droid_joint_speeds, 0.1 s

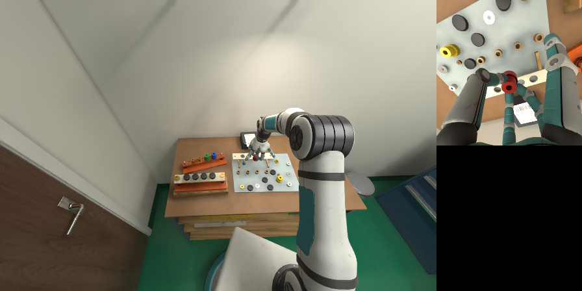R joints -22 45 88 0 47 -17, 620 223 985, 0 0 -100, 78 63 0, 23, tips 0 -19 145, 91 -30 145, 11 15 146, -12 16 145, -97 -32 142. Torso joints 796. Base. Camera 15 218 1738, 60 25 -76, 39 -92 0

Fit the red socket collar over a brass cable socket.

[-0.40, 0.05, -0.11, 0.00, 0.06, 0.40, 0.95, 0.000, 0.000, 0.000, 0.000, 0.000, 0.000, 0.000, 0.000, 0.000, 0.000, 0.000, 0.000, -0.025, -0.012, -0.012, 0.000, 0.000, 0.000, 0.00]
